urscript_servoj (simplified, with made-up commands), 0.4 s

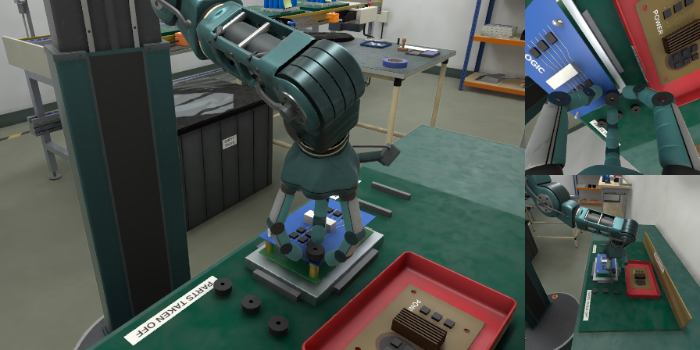R joints -2 32 50 30 -108 51, 497 70 85, 1 0 -100, 69 -73 1, 36, tips 0 -27 152, 23 13 152, -23 13 152. Torso joints 825. Base. Camera 849 -243 428, -75 49 -46, 55 84 0
servoj([-0.0410, 0.5576, 0.8716, 0.5299, -1.8811, 0.8985])
rq_move(192)
set_thumb([0.000, -0.027, 0.152])
set_index([0.023, 0.013, 0.152])
set_middle([-0.023, 0.013, 0.152])
set_torso([0.825])
set_base([0.000, 0.000, 0.0000])

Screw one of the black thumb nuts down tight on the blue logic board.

servoj([-0.1511, 0.7141, 0.5734, 0.0599, -1.9756, 0.0874])
rq_move(193)
set_middle([-0.023, 0.013, 0.151])
